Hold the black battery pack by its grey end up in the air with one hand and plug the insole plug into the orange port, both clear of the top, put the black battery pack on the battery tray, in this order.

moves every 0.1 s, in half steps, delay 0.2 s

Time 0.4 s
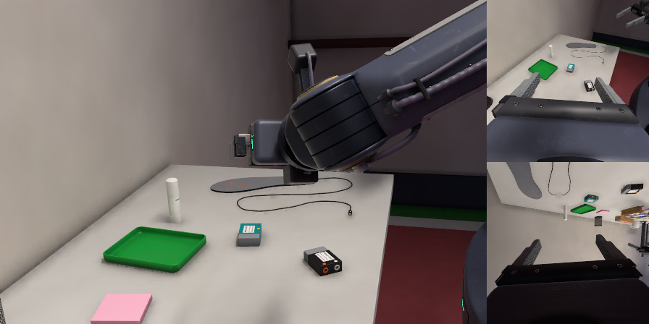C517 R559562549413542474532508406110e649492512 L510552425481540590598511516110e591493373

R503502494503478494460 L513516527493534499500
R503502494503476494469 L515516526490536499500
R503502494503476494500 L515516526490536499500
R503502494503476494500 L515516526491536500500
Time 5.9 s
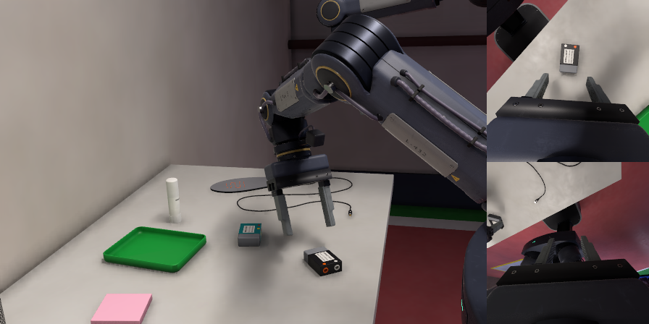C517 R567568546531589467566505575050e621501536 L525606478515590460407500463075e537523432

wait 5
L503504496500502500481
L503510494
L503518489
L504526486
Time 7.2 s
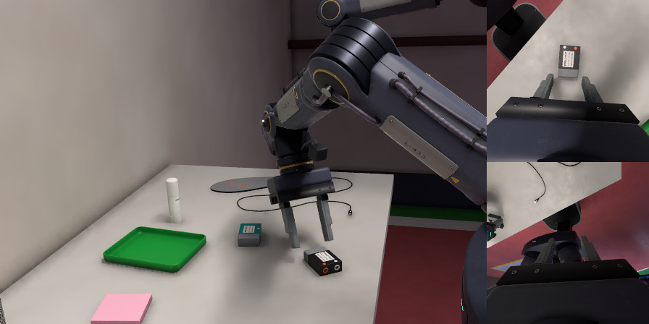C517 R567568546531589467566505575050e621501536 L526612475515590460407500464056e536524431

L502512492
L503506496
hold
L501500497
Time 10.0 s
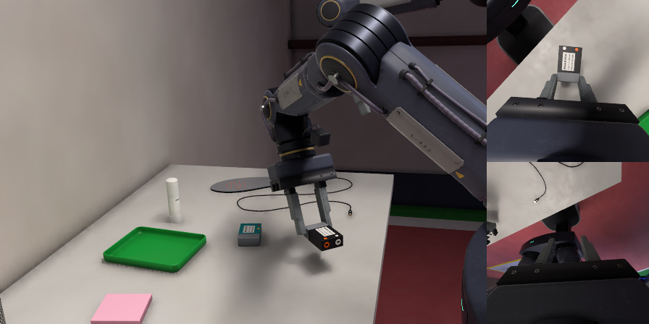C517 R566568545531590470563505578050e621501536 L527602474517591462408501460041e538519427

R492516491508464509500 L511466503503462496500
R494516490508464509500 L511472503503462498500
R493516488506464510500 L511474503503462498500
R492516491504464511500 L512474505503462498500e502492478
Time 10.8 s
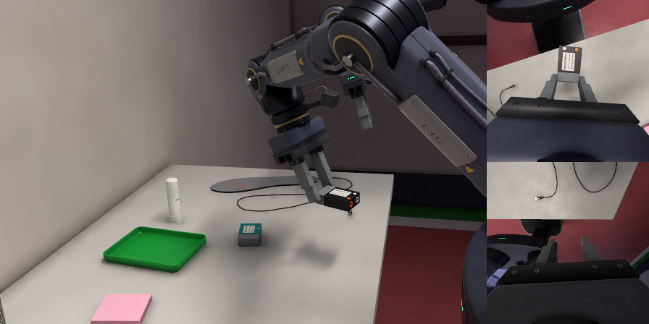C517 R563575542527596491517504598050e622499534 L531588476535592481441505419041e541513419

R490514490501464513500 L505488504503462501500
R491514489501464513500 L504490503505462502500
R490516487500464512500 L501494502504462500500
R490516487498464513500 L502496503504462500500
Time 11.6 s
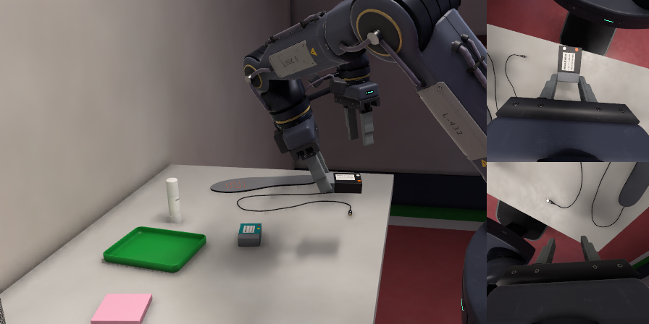C517 R558583538511599501463503593050e626498532 L532584479538592507495510401041e546506409

R492514486494464510500 L499498503504462503500
R492514486494464510500e504506511 L499498503503464501500
R491516484491466509500 L499498503503464501500
R491516484491466509500 L497498502502462503500
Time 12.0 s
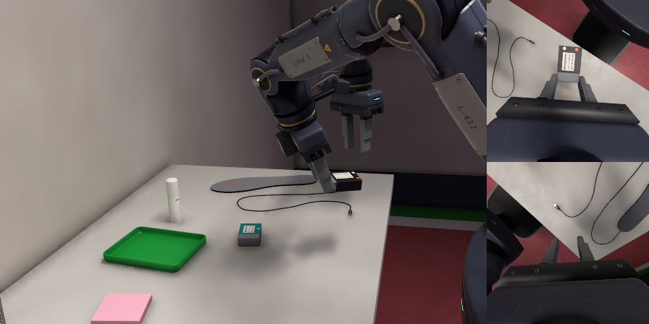C517 R556586535502600499438502579036e627498532 L532584480533592520524513404041e550503404

R491514484491464509500 L498498501502462503500
R493514483491464509500 L498498501502462503500
R493516483491464508500 L498498501502464503500
R493520483490464506500 L498498501502464503500
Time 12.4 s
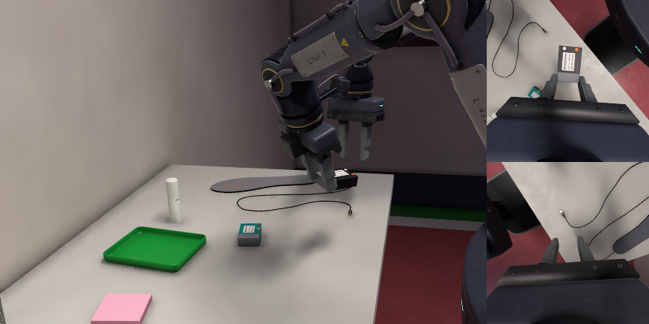C517 R554590532496600493419501559036e627499535 L531584480524592530550515415041e555500401

R493526483490466506500 L496498500502462503500
R494534485491470505500 L496498500502462503500
R496540484493474504500 L497498499502464503500
R497546483495480503500 L499498498500464504500
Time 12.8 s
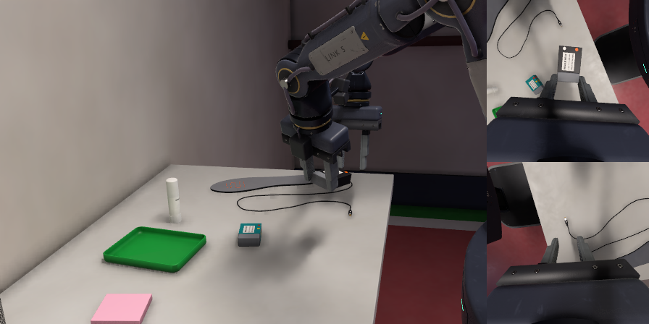C517 R552595528495599484406501535036e625502538 L530584481512593536572517432041e561497399

R499546487497486502500 L497498499500468504500
R500540491497492502500 L499498498501474502500
R500528496 L499498498501480502500
R500516496500500500500 L499498498501486502500
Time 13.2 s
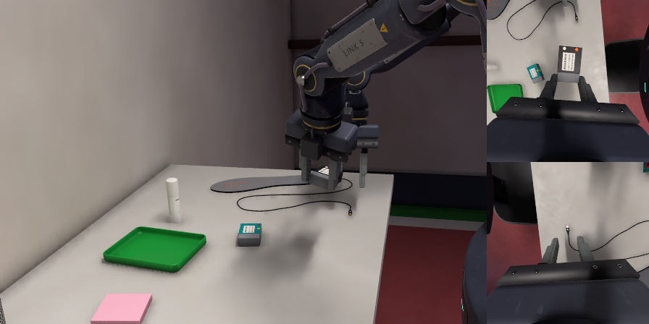C517 R551605525496598479402500520036e620506544 L529584481499592538586520453041e566495398

R501508497 L501498497500492500500
L501498497
hold
hold
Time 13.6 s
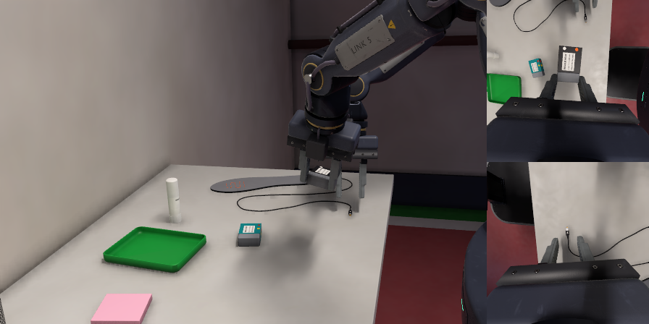C517 R551609525496597478402500519036e617508546 L529584481495592538591520464041e568494398

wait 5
R501502497500500500488
R501506497
R503514496
R502518495
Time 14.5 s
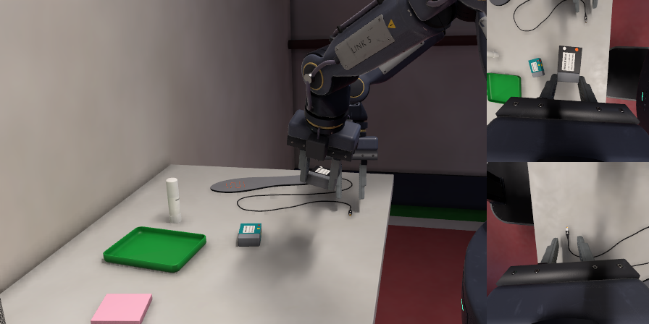C517 R551610525496597478402500519036e617508546 L529584481495592538591520464041e568494398

R501520493
R500518496500498500500
R500516496
R500512496
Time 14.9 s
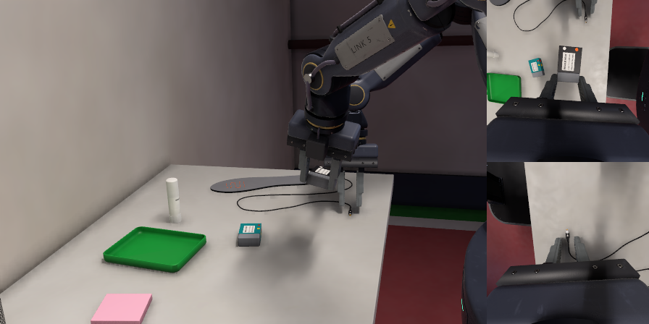C517 R551614524496597478402500519024e615509547 L529584481495592538591520464041e568494398

R503508496
hold
R502500499
R502500499500500500476
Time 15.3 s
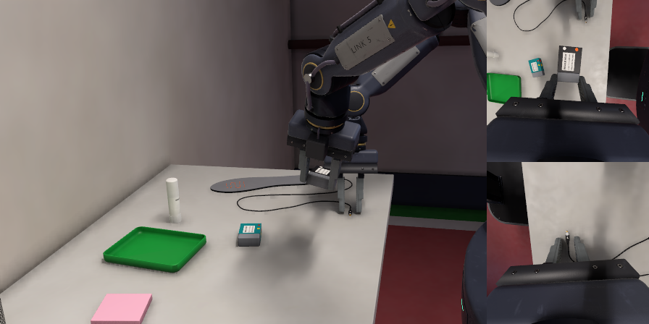C517 R551617523496597478402500518024e613511548 L529584481495592538591520464041e568494398

hold
hold
hold
hold
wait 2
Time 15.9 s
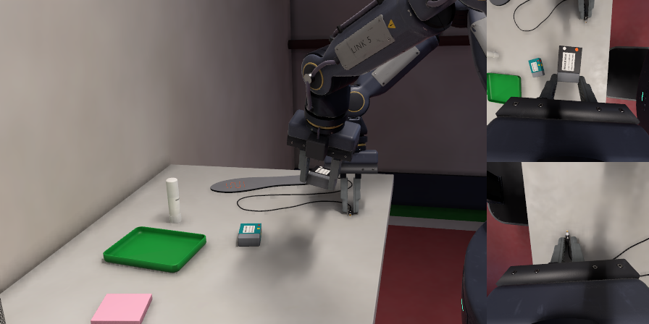C517 R550617523496597477402500518007e613511548 L529584481495592538591520464041e568494398

hold
R499492498
R501484497
R501468497
R499454494501502502500
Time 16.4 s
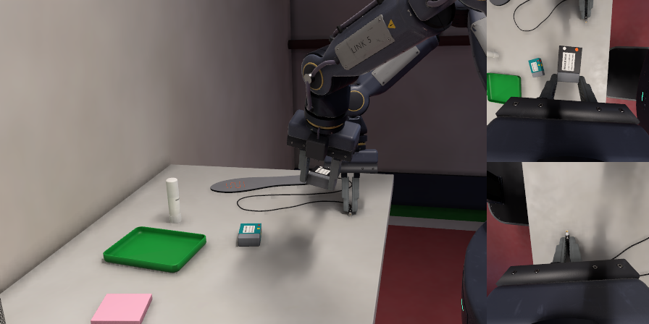C517 R550616523496597477402500518007e613511548 L529584481495592538591520464041e568494398

R493438488499506507500
R487428477497508511500
R480424465495512516500
R476428456495516519500
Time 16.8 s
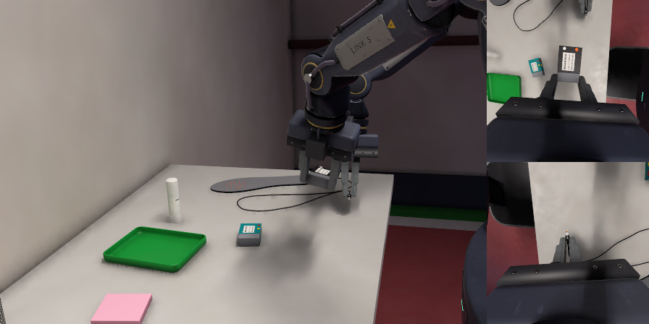C517 R549605522492597477402497521007e618507544 L529584481495592538591520464041e568494398

R476440454496516518500
R476452454498514517500 L502498499501498502500
R477464455499510514500
R482476460499506510500
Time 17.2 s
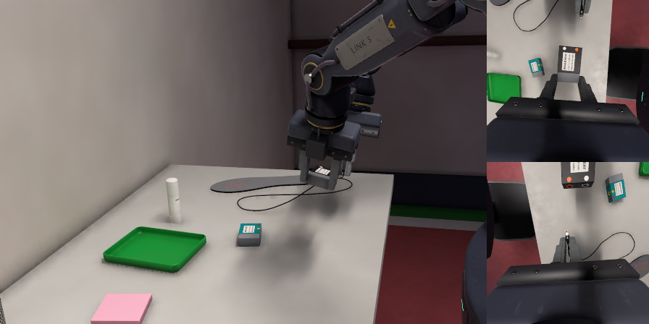C517 R544591513477595477406485532007e626500537 L529584481495592538591520464041e568494398

R487486464498504505500
R490490469
R492494477
R495496482
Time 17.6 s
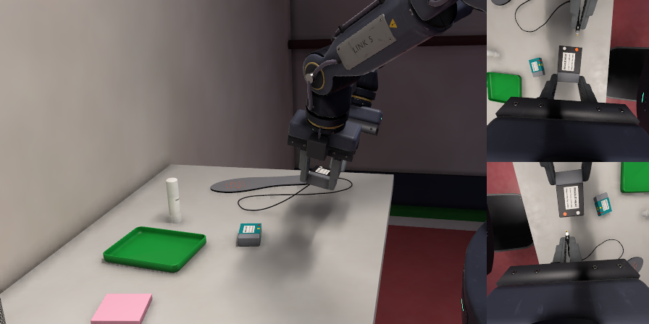C517 R540586504470593477409480536007e627499534 L529584481494592538591521465041e568494398

R498498488
R501498493
R500498496
hold
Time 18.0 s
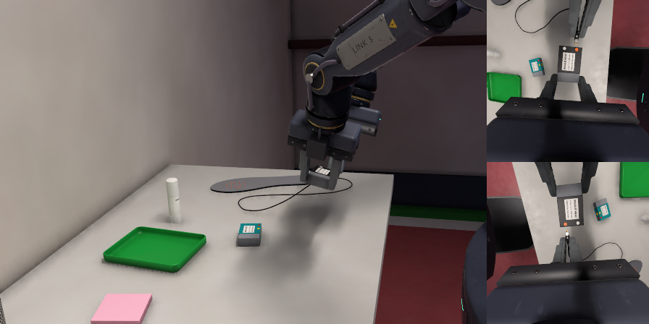C517 R539586501470593477409480536007e625499533 L529584481494592538591521465041e568494398

R502500499
hold
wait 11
R502498499499500503500
R503498496
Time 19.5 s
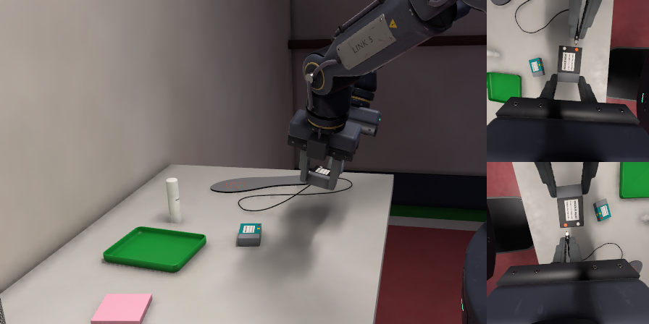C517 R539586501470593477409480536007e625499534 L529584481494592538591521465041e568494398

R502498492498500501500
R499498489498500501500
R496498489
R498498488498498501500
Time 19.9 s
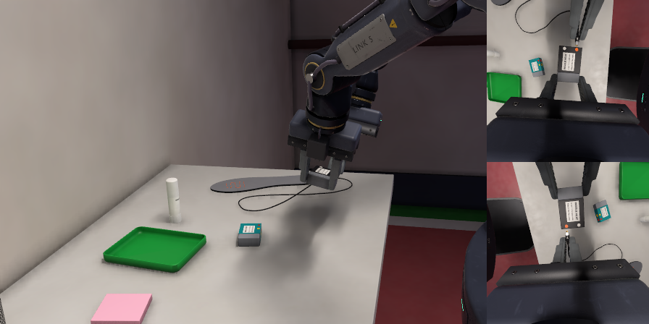C517 R539586500469592476409479536007e625499533 L529584481494592538591521465041e568494398

R497498486 L502498499
R497498486
R496498484497500502500
R496498484
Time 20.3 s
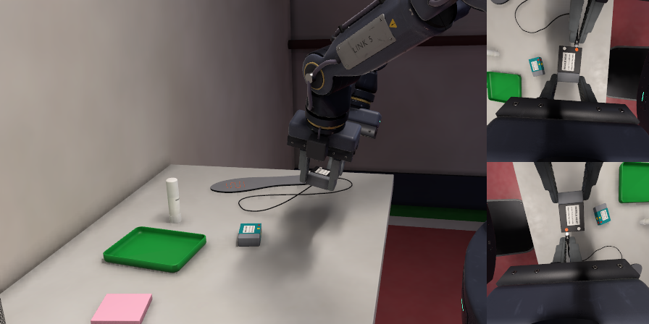C517 R538586498469592476409479536007e624499534 L529584480494593537591521464041e568494398

R497496483
R498496485
R497496486
hold
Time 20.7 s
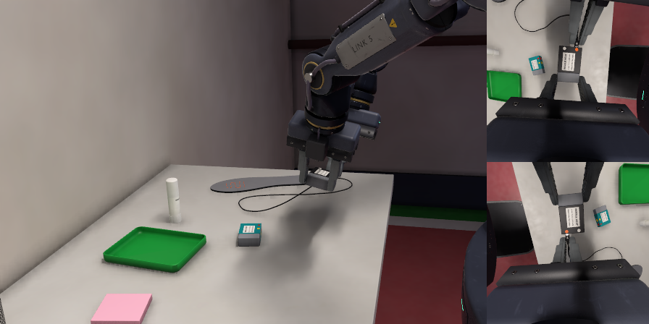C517 R537586497469592476409479536007e623499534 L528584480494593537591521464041e568494398

R499498489
hold
hold
hold
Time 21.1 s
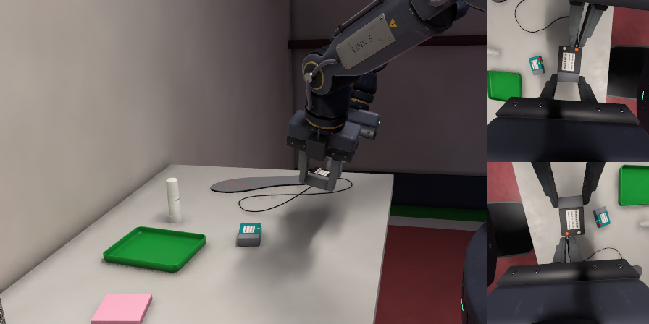C517 R537586496469592475409479536007e623499534 L528584480494593537591521464041e568494398

R501496493
R501496497500498500500
R504496503502500499500
R506498506503500501500
R507498508503500501500
R505498509 L503500501500500500500
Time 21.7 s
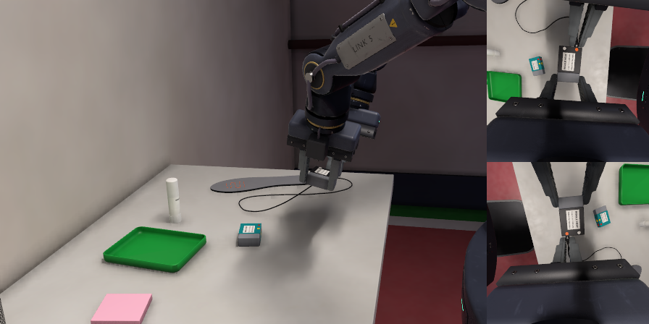C517 R537586496469592476409479536007e623499533 L528584480494593537591521464041e568494398

R503500505502500499500
hold
R504498503502502499500 L499498494
hold
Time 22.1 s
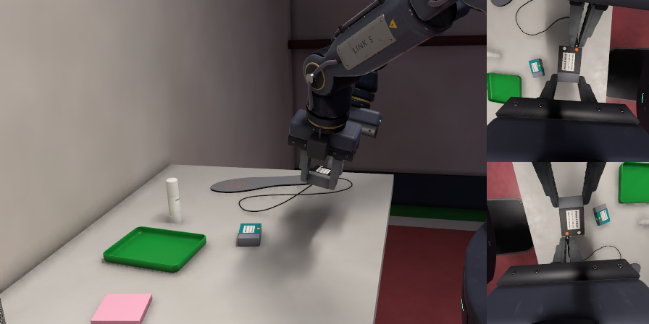C517 R538585498469592477409478536007e624499533 L529584481494592538591521464041e568494398

hold
R502498499500500500500
hold
hold
hold
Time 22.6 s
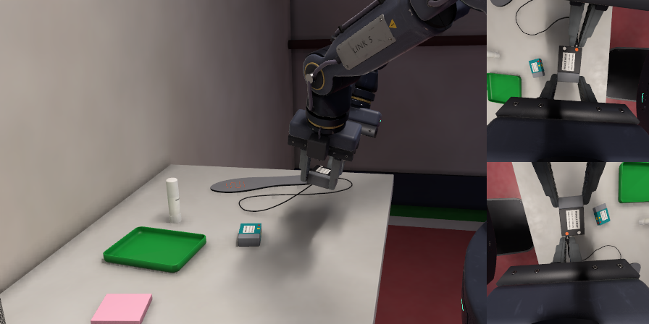C517 R538585497469592477409478536007e624499533 L529584481494592538591521464041e568494398

R502498499
hold
hold
hold
R503498501500500500523
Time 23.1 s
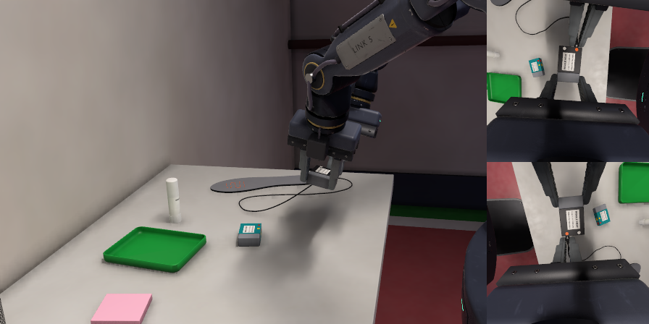C517 R538585497469592477409478536007e624499533 L529584481494592538591521464041e568494398

hold
hold
hold
hold
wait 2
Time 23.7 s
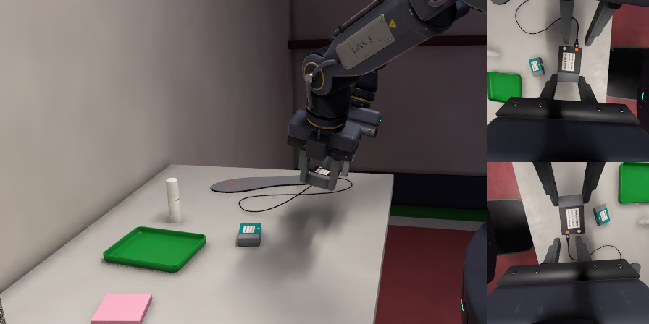C517 R538585497469592477409478536030e624499533 L529584481494592538591521464041e568494398

R505496504
R510490513502500499500
R516480525
R522468536
R532460544 L497498499
